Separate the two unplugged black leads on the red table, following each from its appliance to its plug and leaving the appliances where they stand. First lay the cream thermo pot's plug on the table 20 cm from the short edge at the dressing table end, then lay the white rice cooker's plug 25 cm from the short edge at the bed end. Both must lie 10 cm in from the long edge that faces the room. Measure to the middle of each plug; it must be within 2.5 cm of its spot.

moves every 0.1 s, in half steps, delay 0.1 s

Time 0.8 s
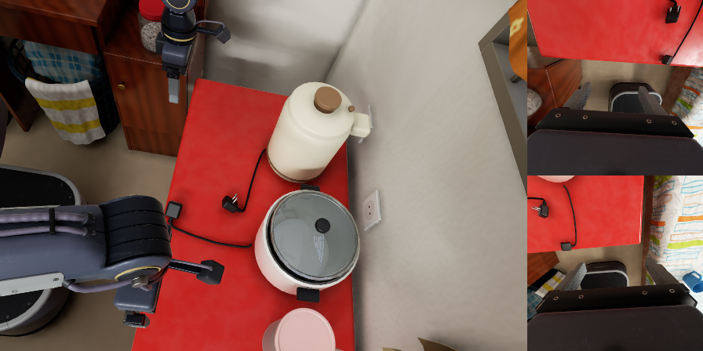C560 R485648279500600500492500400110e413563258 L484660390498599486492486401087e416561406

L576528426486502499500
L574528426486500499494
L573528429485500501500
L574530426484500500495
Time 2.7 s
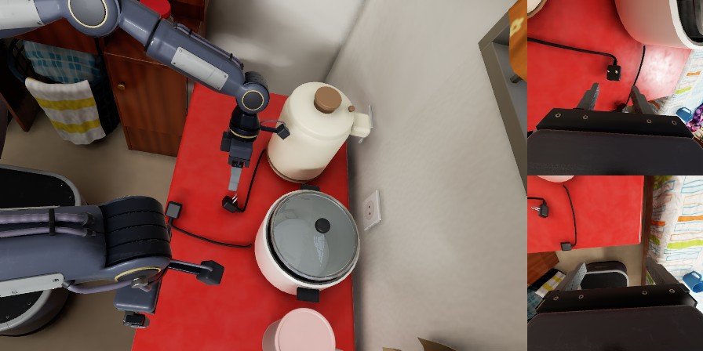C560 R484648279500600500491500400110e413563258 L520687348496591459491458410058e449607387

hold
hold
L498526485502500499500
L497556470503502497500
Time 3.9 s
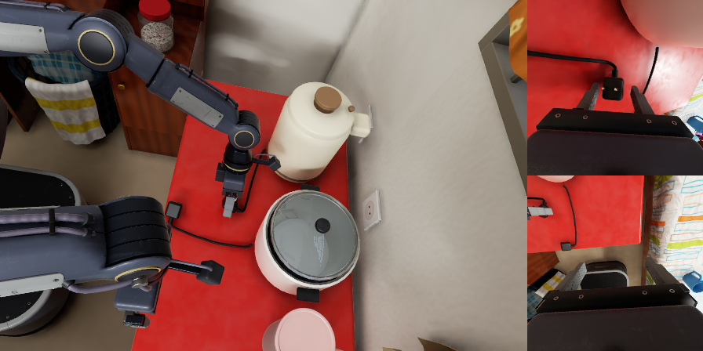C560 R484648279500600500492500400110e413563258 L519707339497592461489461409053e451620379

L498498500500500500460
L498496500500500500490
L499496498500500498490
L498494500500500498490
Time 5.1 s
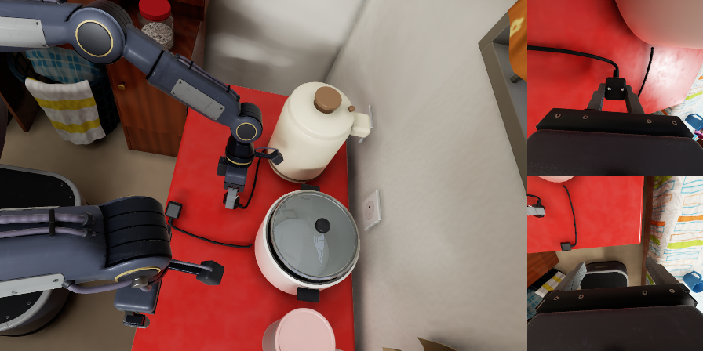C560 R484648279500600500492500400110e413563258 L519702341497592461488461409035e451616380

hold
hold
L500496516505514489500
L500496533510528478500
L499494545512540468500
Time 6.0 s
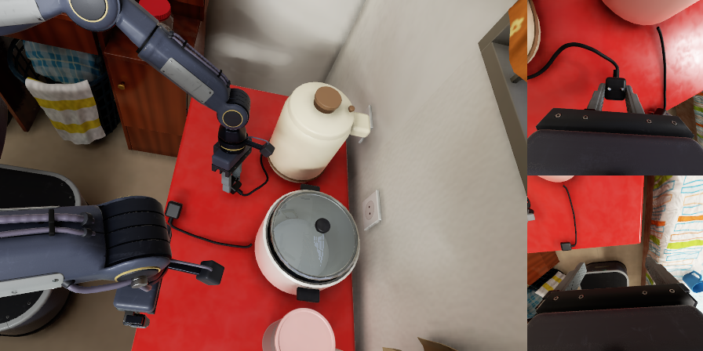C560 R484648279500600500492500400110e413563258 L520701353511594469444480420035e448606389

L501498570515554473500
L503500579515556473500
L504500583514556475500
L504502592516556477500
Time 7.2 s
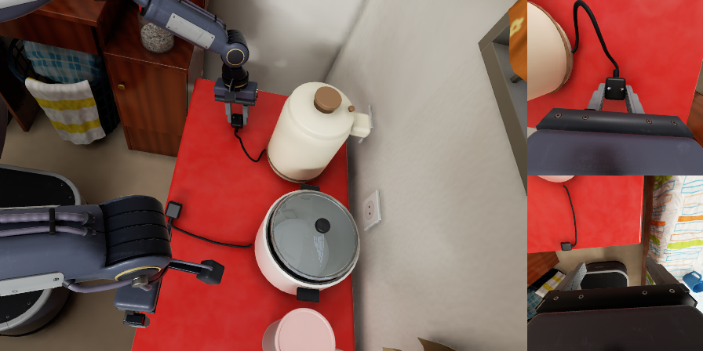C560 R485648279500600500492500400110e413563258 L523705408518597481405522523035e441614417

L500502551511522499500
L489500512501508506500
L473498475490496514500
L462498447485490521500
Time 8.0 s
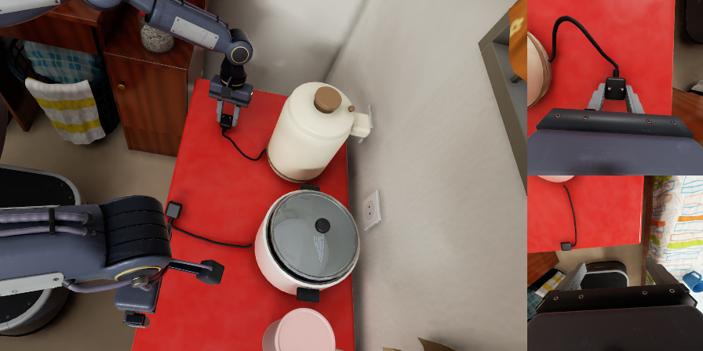C560 R484648279500600500492500400110e413563258 L514707404499596472404506526035e442619416

L478518474493494511500
L489512487497498505500
L497502495
hold
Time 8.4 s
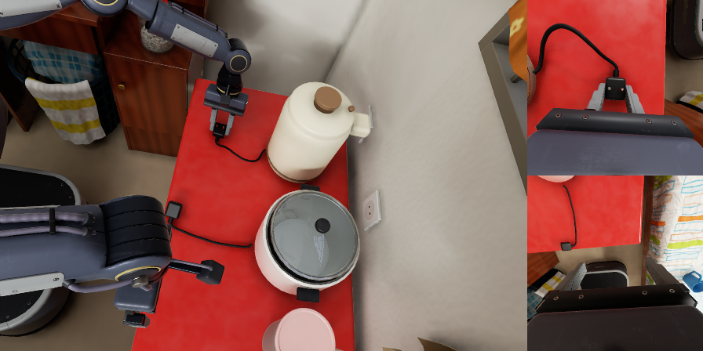C560 R485648279500600500492500400110e413563258 L510710399493594468403500523035e443622415

hold
L498498500500500500523
hold
hold
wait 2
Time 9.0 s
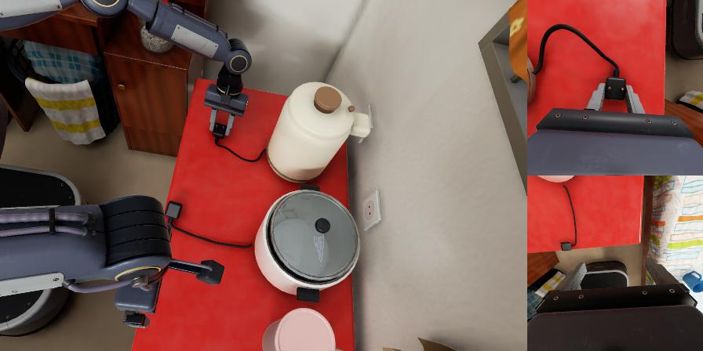C560 R484648279500600500491500400110e413563258 L510710399493594468403500523044e443622415

hold
L500492502
L501462513
L502426523
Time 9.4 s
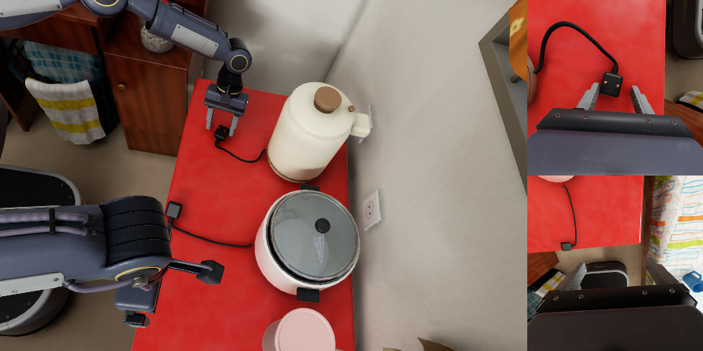C560 R485648279500600500491500400110e413563258 L510709400493594468403500523058e443622415

L495398528
L486394525
L478402521e475438525
L478420515
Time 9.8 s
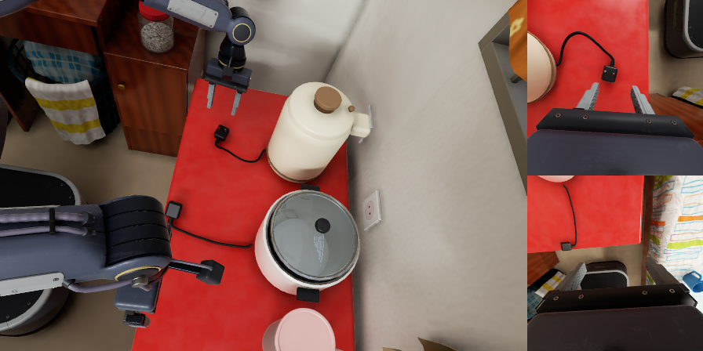C560 R484648279500600500492500400110e413563258 L509689405493594468403501523058e439610418

L484450506
hold
hold
hold
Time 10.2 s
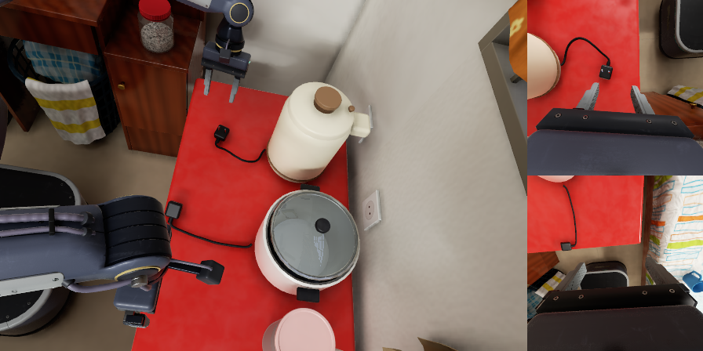C560 R484648279500600500491500400110e413563258 L507681406493594468403500523058e436602421

R499514531500480498494
R498530565502458499488
R499540588502444499500 L498498501
R498544592503438497482
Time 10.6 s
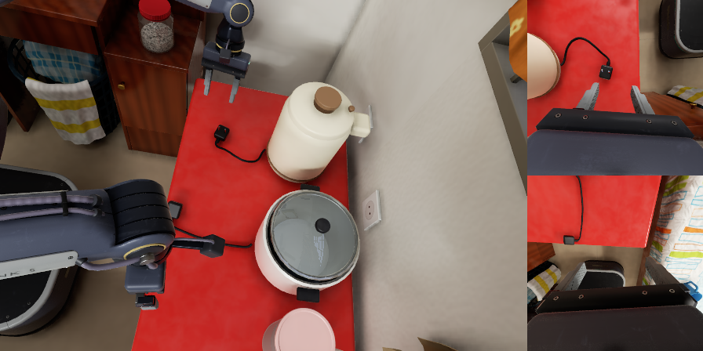C560 R485652288500600501510501401110e415565260 L507681406493594468403500523058e436602421

R497544594503436497500
R499544595503438497493
R499544595503438497500
R497548594503436497494
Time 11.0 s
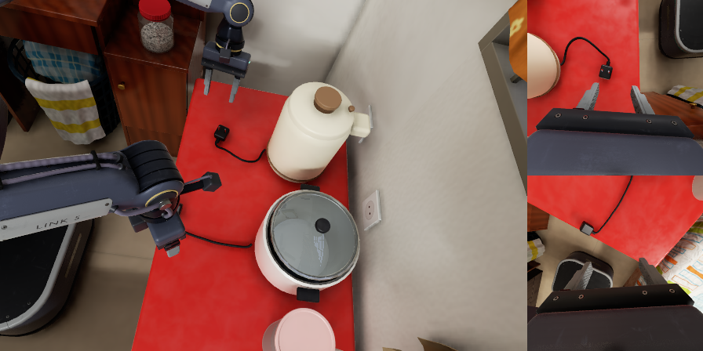C560 R485661308501600503553502415086e422570267 L507681407493594468403500523058e436602421

R498554590503436497500
R498562584503438497494
R500566568503442497500 L499498498
R499572555502444499494
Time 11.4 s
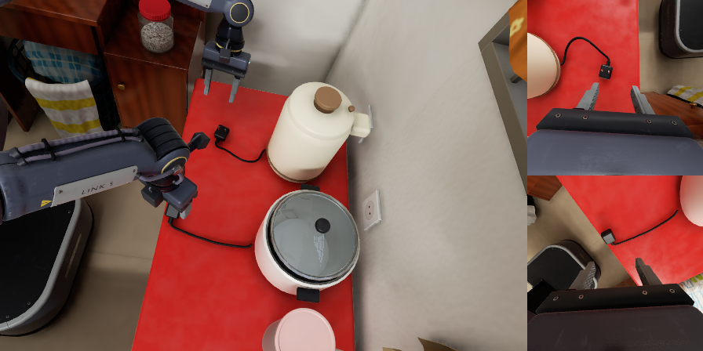C560 R485673326501600505585502448074e430579275 L507681407493594468403500523058e436602421

R499566531502454499500
R499556514503464497500
R500532502503480497500
R498512500
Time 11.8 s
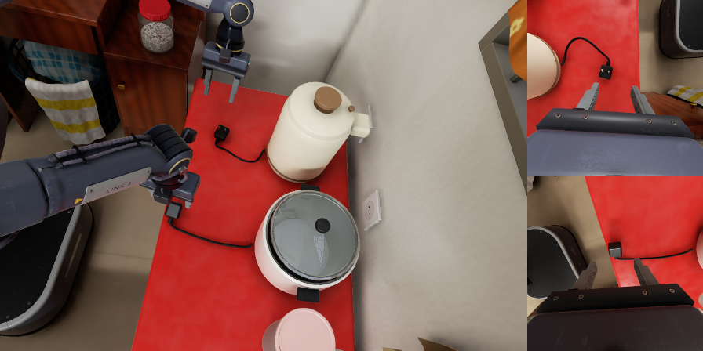C560 R485687332501600507597501476068e435590280 L507681406493594468403500523058e436602421

R498498500500500500500
hold
hold
hold
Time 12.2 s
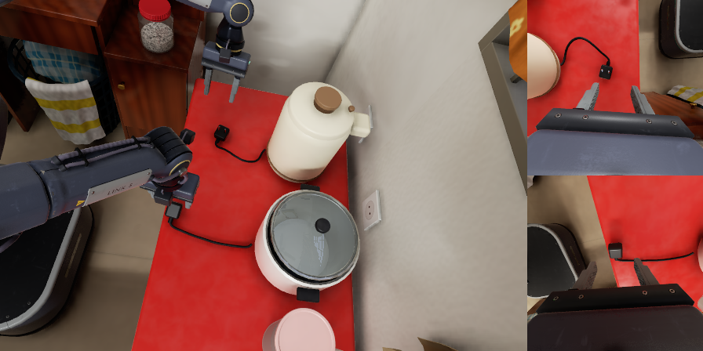C560 R485687332500600507597501477068e436591280 L507681406493594468403500523058e436602421

hold
R499498498
hold
R499496498
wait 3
R500530502
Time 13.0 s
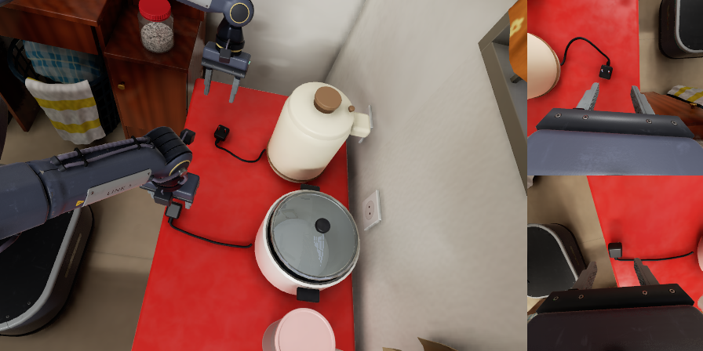C560 R485687332500600507597501477068e435590280 L507681406493594468403500523058e436602421

R501562504
R501576504500498498500
R501572504e517550508
R499560504
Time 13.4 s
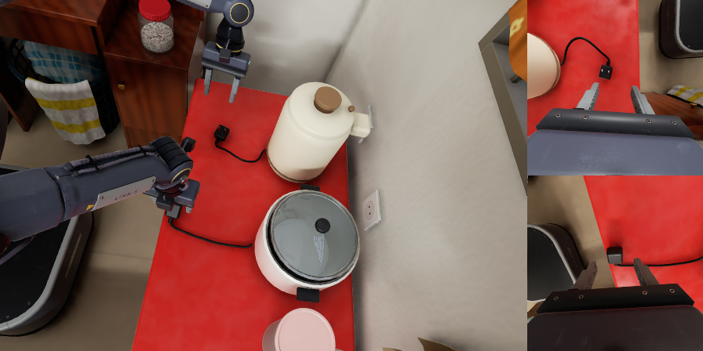C560 R485697333501600507597501477068e438597282 L507681406493594468403500523058e436602421

R500548502500500500460
R500528500500500500460
R498516500500500500460
hold
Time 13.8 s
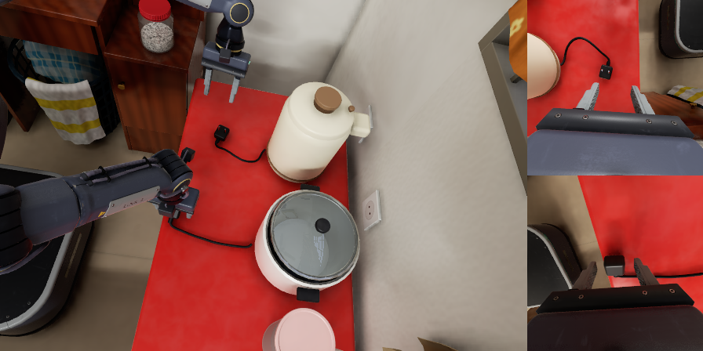C560 R485708334501600507598501478068e440604283 L507681406493594468403500523058e436602421

R498500500500500500460
R499498498500500500460
R499498498500500500464
hold
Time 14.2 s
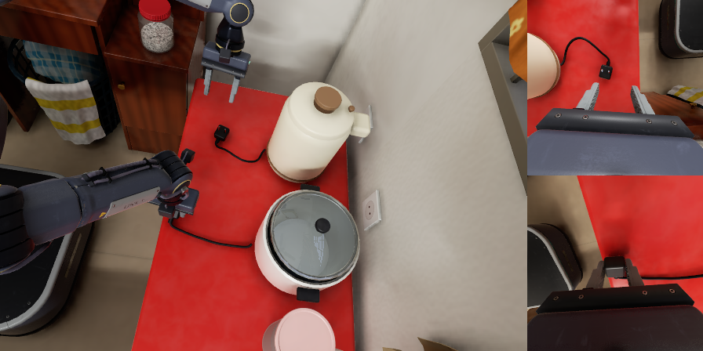C560 R485708334501600507598501478036e440605284 L507681406493594468403500523058e436602421

R500494498
R507478498
R513464497
R511470499
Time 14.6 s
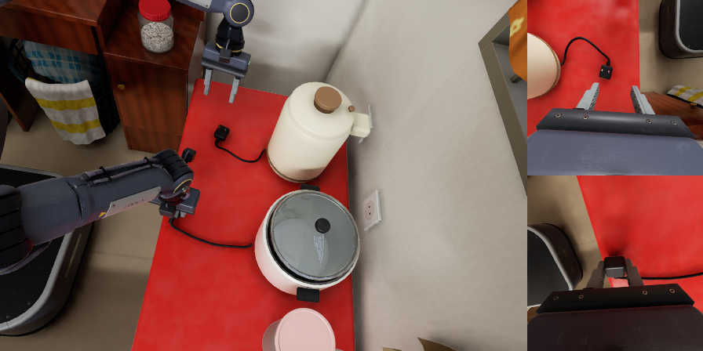C560 R486706334500600507597501478035e440604283 L507681406493594468403500523058e436602421

hold
R500496498500500498500
hold
hold
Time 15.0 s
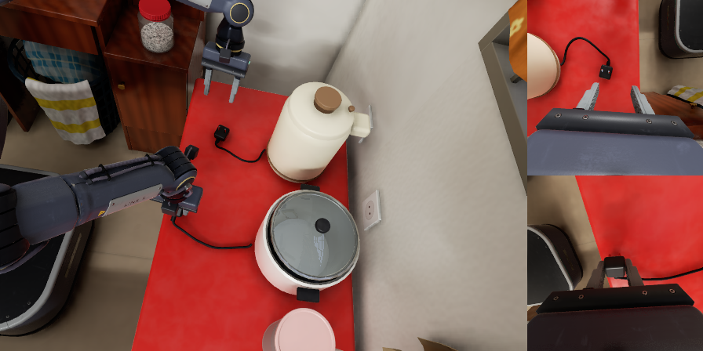C560 R487703333501600507597501477035e440602283 L507681406493594468403500523058e436602421

hold
R517500482501496496500
R538500462499492494500
R559500446499488489500
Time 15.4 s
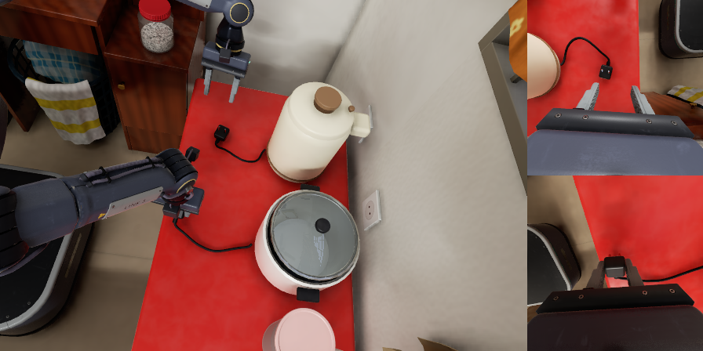C560 R489703331502600507598500479035e440602282 L507681407493594468403500523058e436602421

R568500443497486487500
R574500442496486484500
R577502447494486484500
R577502455494484484500
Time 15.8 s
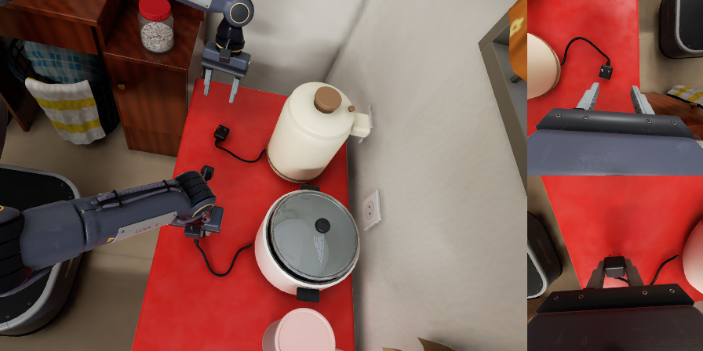C560 R503704320509599505599491488035e441607278 L507681406493594468403500523058e436602421

R575500465496486484500
R560500476498488485500
R543500484497492489500
R501498488494498501500
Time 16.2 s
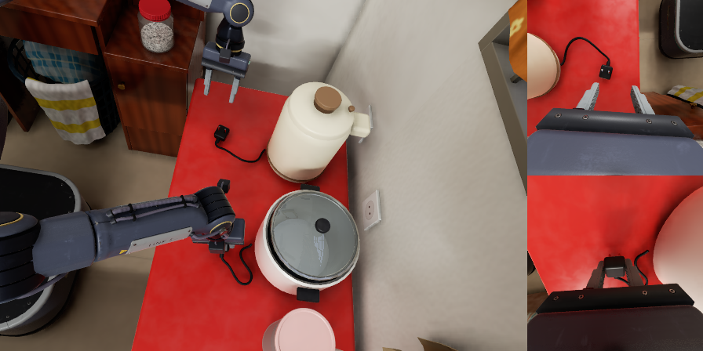C560 R518705313518598503598482498035e442615279 L507681406493594468403500523058e436602421

R461494490492504515500
R434496490492508523500
R428504490492510525500
R442514492491508520500
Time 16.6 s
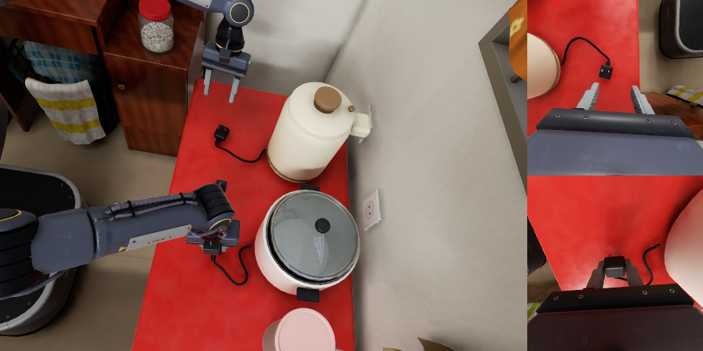C560 R510705311508600497600492495035e442613280 L507681406493594468403500523058e436602421

R462518497495506513500
R480514499
R490504498500502502500
hold
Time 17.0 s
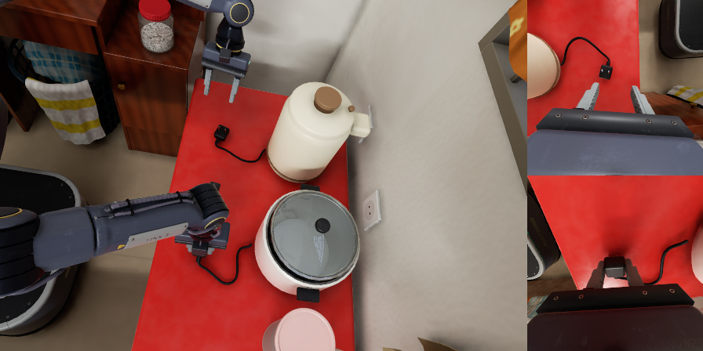C560 R503708310500600494600499491035e442613280 L507681406493594468403500523058e436602421

hold
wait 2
R498498500500498500533
hold
R500498500500500500500
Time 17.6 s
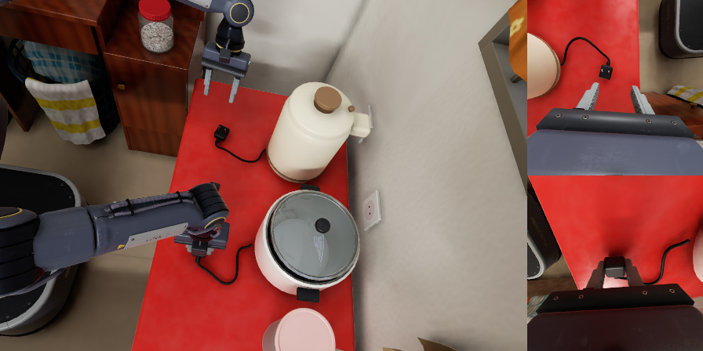C560 R503708310500600493600500491035e442613280 L507681406493594468403500523058e436602421

hold
hold
hold
hold
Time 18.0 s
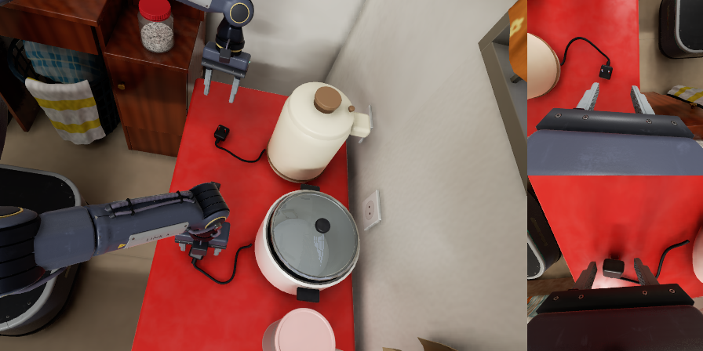C560 R503708310499600493600500491068e442614281 L507681406493594468403500523058e436602421

hold
R498478500
R498440501e497470489
R495406505
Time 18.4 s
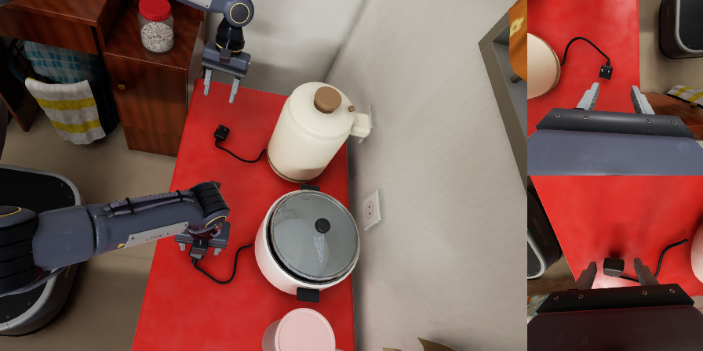C560 R503705310499600493600500491068e442613280 L507681406493594468403500523058e436602421

R486392505
R478396507
R472404503
R477434502
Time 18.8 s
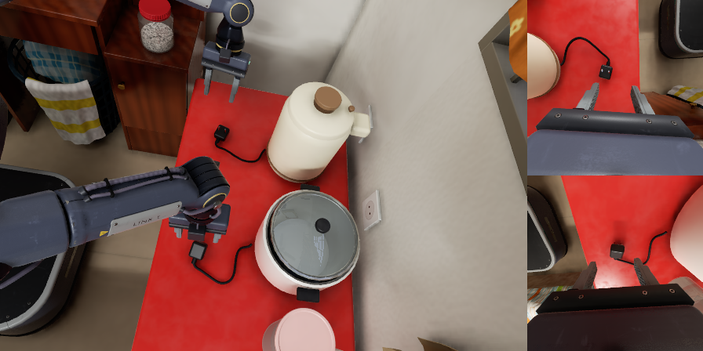C560 R500684312500600493600499491068e439599277 L507681406493594468403500523058e436602421

R487466501
hold
hold
hold
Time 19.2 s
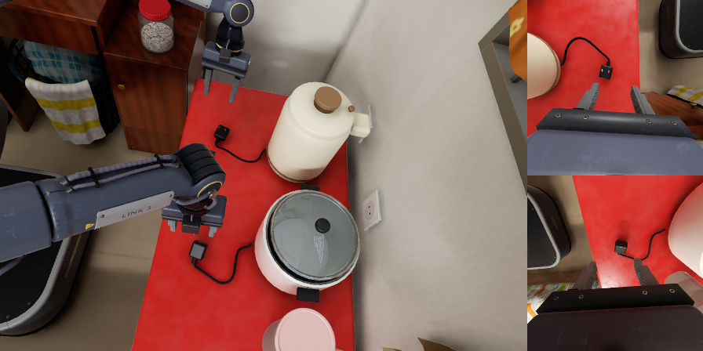C560 R498678312500600493600500491068e436592276 L507681406493594468403500523058e436602421

R499498498
hold
hold
hold
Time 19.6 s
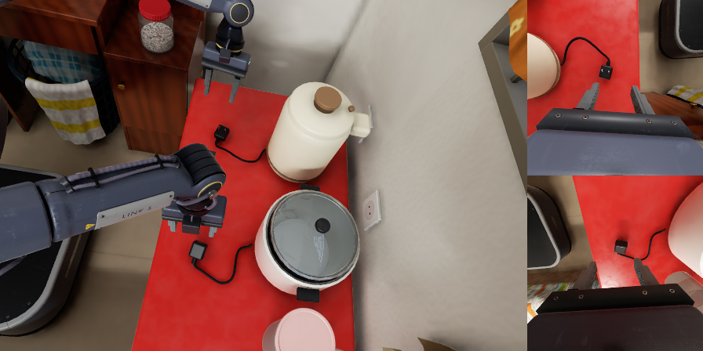C560 R498678312499600493600500491068e436592276 L507681406493594468403500523058e436602421

hold
hold
hold
hold
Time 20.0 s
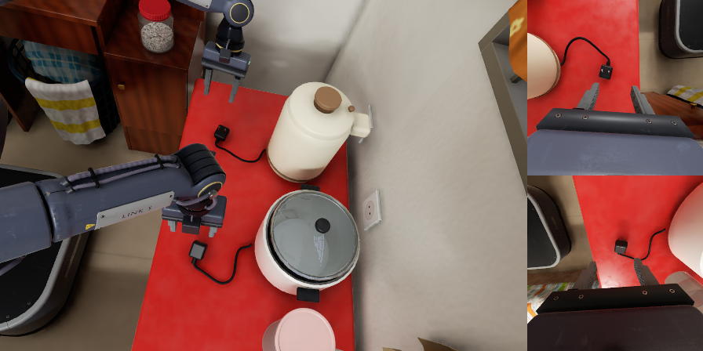C560 R498678312499600493600500491068e436592276 L507681406493594468403500523058e436602421

done
